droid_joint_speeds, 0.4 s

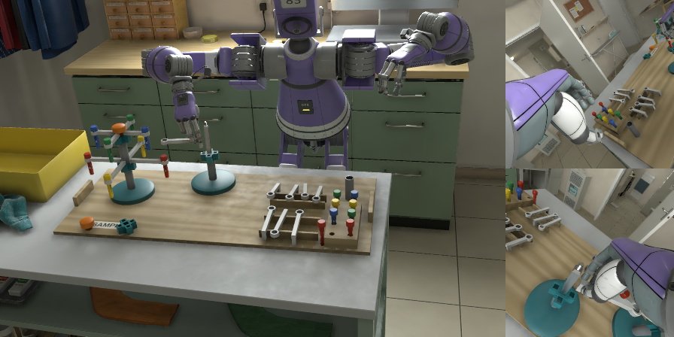R joints 151 89 -104 131 87 -67 36, 425 -271 180, -2 13 -99, 98 20 0, 6, tips 15 37 124, 24 58 125, 5 58 125, -10 43 56. L joints 124 109 -57 131 121 -58 -7, 362 290 306, 31 -22 -92, -76 53 -38, 45, tips 15 -16 124, 24 -77 125, 6 -77 125, -10 -40 66. Torso joints 382. Base. Camera 1936 300 934, -85 -23 -48, -21 97 -9

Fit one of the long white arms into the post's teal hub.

[-0.03, 0.04, -0.01, 0.05, -0.05, 0.01, 0.05, 1.00, 0.000, 0.000, 0.000, 0.000, 0.000, 0.000, 0.000, 0.000, 0.000, 0.000, 0.000, 0.000, 0.00, 0.00, 0.00, 0.00, 0.00, 0.00, 0.00, 0.53, 0.000, 0.000, 0.000, 0.000, 0.000, 0.000, 0.000, 0.000, 0.000, 0.000, 0.000, 0.000, 0.000, 0.000, 0.000, 0.000]
